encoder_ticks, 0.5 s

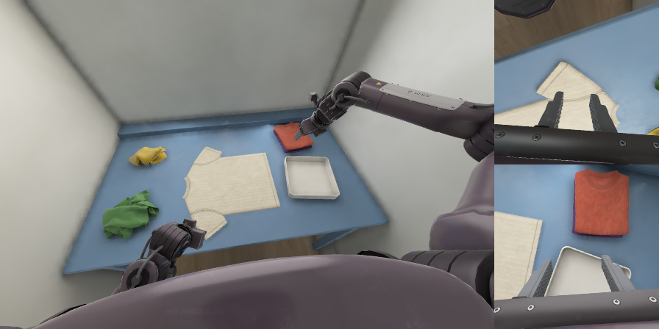R joints 99 59 -108 88 -58 -5 104, 610 -343 230, 40 3 -92, 24 -97 7, 70. L joints -30 34 -27 138 5 -79 13, 311 148 115, 35 -2 -94, 38 92 13, 37. Torso joints 824. Base. Camera 126 -13 727, 59 -9 -80, -16 -99 0
3171,2715,814,3051,1391,1989,3233,70,1709,2429,1746,3616,2106,1147,2196,37,824,0,0,2048

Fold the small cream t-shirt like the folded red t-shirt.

3171,2696,772,3131,1373,1982,3126,37,1747,2331,1771,3562,2047,1101,2018,37,826,0,0,2048
